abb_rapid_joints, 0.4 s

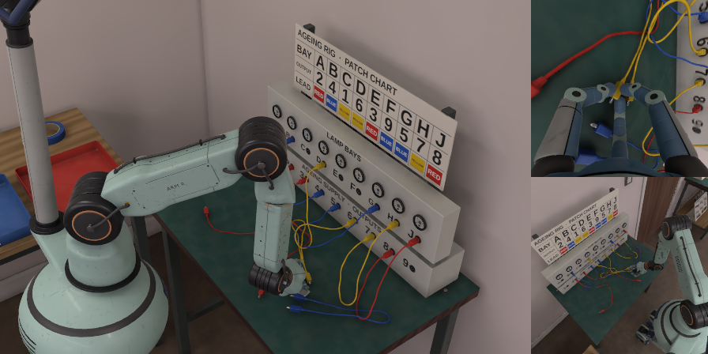R joints 34 57 122 -62 -48 57, 433 -124 778, 60 34 -72, 74 -57 35, 11, tips 0 -15 145, 8 5 147, -14 9 146. Torso joints 312. Base. Camera -317 -1074 2090, 44 64 -63, 82 -57 0
MoveAbsJ [34.2,57.3,122.5,-61.7,-48.3,56.5], vmax, fine, tool0;
g_MoveTo 11.0;
Set_thumb [0.0,-14.7,145.4];
Set_index [8.4,4.8,147.0];
Set_middle [-13.6,8.6,146.0];
Set_torso [311.6];
Set_base [0.0,0.0,0.0];

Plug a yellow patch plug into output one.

MoveAbsJ [34.0,56.9,122.7,-61.3,-48.1,56.4], vmax, fine, tool0;
g_MoveTo 0.0;
Set_thumb [0.0,-11.2,144.2];
Set_index [1.3,0.2,142.3];
Set_middle [-7.0,4.0,142.7];
